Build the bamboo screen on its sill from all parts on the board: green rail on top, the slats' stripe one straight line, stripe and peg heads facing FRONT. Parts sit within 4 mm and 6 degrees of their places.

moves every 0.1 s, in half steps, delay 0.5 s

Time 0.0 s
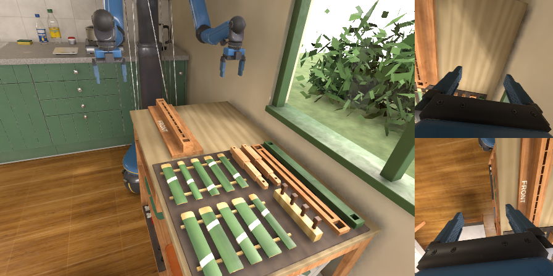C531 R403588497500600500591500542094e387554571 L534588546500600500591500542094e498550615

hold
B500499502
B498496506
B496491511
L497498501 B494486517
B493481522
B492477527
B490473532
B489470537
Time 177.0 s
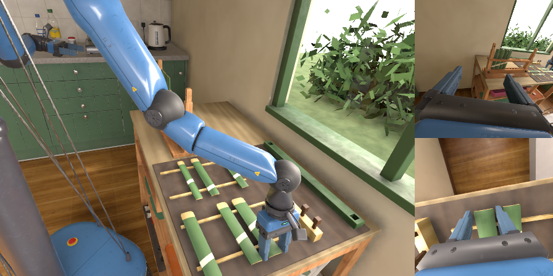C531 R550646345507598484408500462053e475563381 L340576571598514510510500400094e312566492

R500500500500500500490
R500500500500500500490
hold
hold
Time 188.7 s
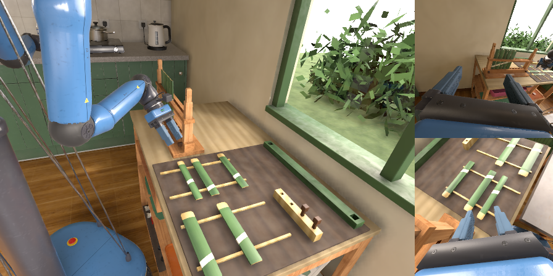C531 R477619433553576463451492413043e419577378 L340576571598514510510500400094e312566492

R526522461512524523500
R529520460515524520500
R528518458518524519500
R530518459519522517500
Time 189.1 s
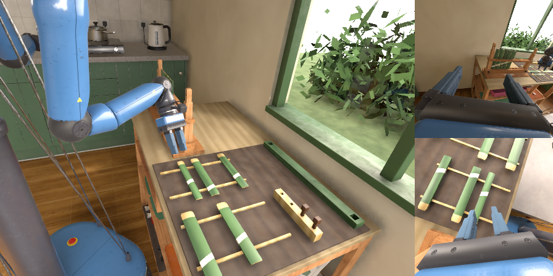C531 R481624423529586457437484424035e415578384 L340576571598514510510500400094e312566492

R528518458522522514500
R527516455524522511500
R526514457525520507500
R522512457526520505500
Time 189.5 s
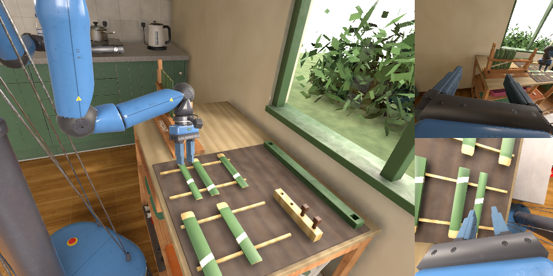C531 R488628414506593464427479435035e416579392 L340576571598514510510500400094e312566492

R519510458528520502500
R517510462528520497500
R512508468527518495500
R509506476523516493500
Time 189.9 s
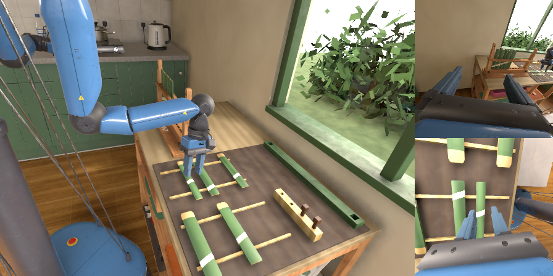C531 R494633405491598481419482445035e421579397 L340576571598514510510500400094e312566492

R506504483514512493500
R501502492508508497500
R501500498
hold
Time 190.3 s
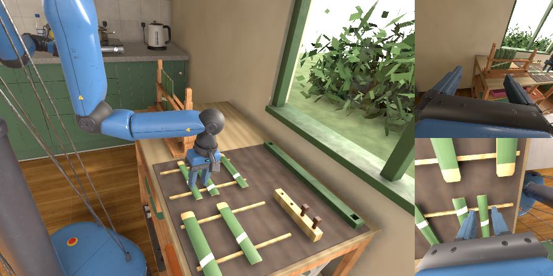C531 R498635396489599505411492455035e425579399 L340576571598514510510500400094e312566492

hold
R501512498
R501526498
R500536500
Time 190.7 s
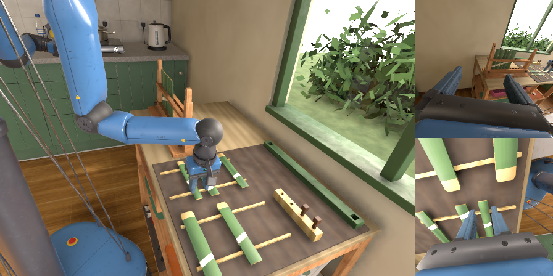C531 R499636393493598516408500462035e424579399 L340576571599514510510500400094e312566492

R500538500
R500530500
R500518500
R500508500
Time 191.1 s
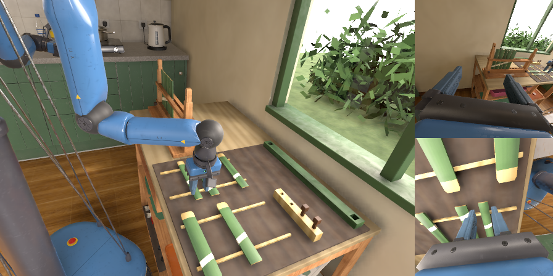C531 R499638393493599516408500462035e425579399 L340576571598514510510500400094e312566492

hold
hold
R500500500501500498465
hold
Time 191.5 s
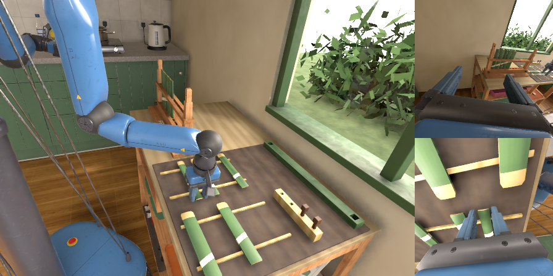C531 R499645393493599516408500462035e425579399 L340576571598514510510500400094e312566492

hold
hold
hold
hold
hold
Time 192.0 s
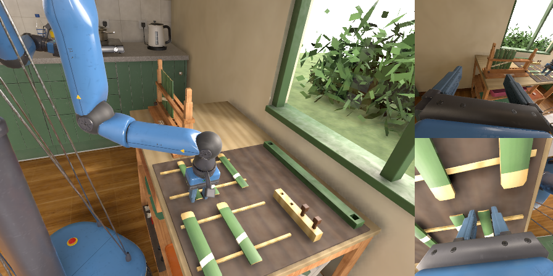C531 R499646393494599516408500462035e425579399 L340576571598514510510500400094e312566492

hold
R501492498
R500482500
R506468507496500498500
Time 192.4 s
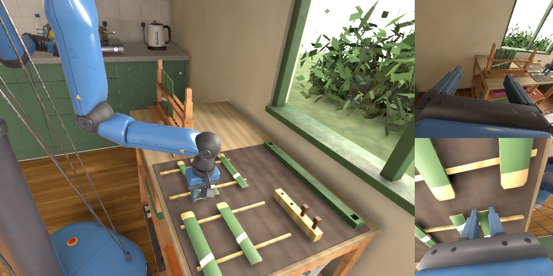C531 R499646393494599516408501462024e425579399 L340576571598514510510500400094e312566492

R513454515494498495500
R524442524487496490500
R533434535481494485500
R536430541478490481500
R537430543477486478500
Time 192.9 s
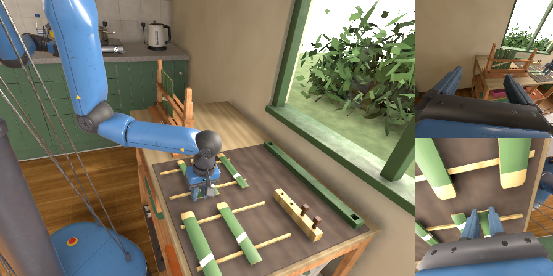C531 R499644393494599516408501462024e425579399 L340576571598514510510500400094e312566492

R538430542475484478500
R535432540477482478500
R532434541477482478500
R530432540477482478500
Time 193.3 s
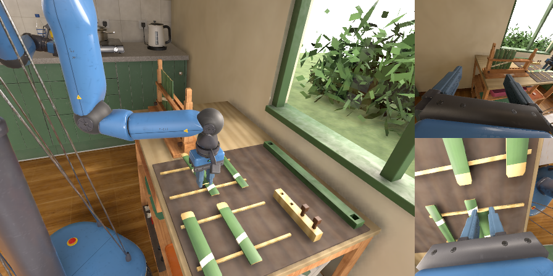C531 R504631398502600505409504459024e424579399 L340576571598514510510500400094e312566492

R527432543477482478500
R525432547477482478500
R521430551477482478500
R514430557478484477500
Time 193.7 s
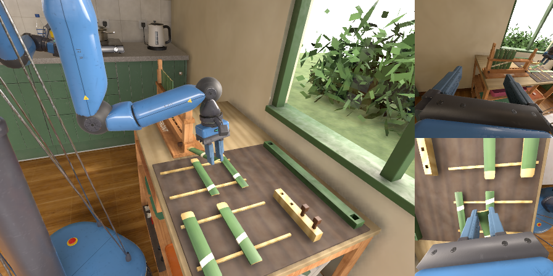C531 R512616407519597488416510447024e426579399 L340576571598514510510500400094e312566492

R509428563480484476500
R504428568481484474500
R495430573482484472500
R488430578484484473500
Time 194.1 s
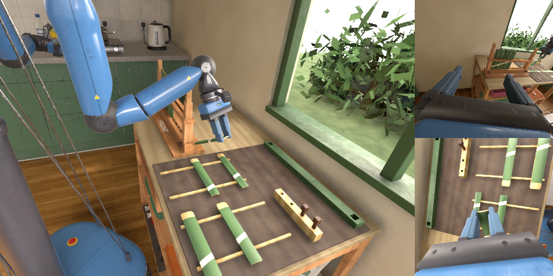C531 R519600417538589474426512434024e430579401 L340576571598514510510500400094e312566492

R481434581488484473500
R473440584490482474500
R465446585493480473500
R459450585495480473500
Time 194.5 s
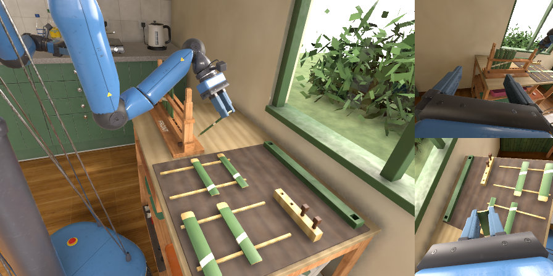C531 R521584431557575467438513423024e434579405 L340576571598514510510500400094e312566492

R453454584498476475500
R448460584499474478500
R443466582499472478500
R438472582498470479500
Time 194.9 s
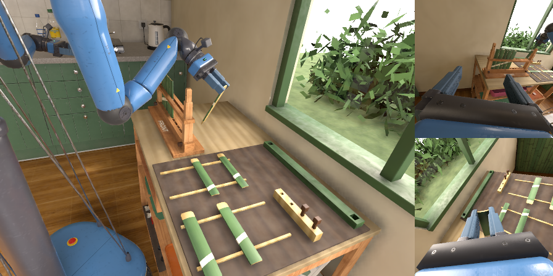C531 R516570449575557468451517414024e434578412 L340576571598514510510500400094e312566492

R435480576498468481500
R435484571497468483500
R435490565495466487500
R436496559492466488500
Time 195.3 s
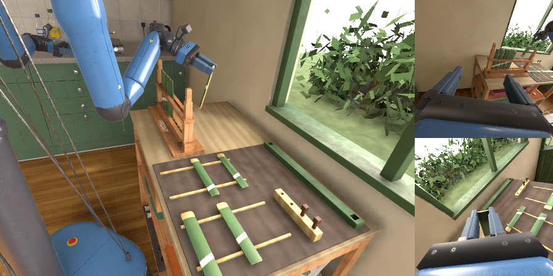C531 R506559469590540482471522407024e431578415 L340576571598514510510500400094e312566492

R438500553490466489500
R441504548487468490500
R449506540486470492500
R457506531486474492500
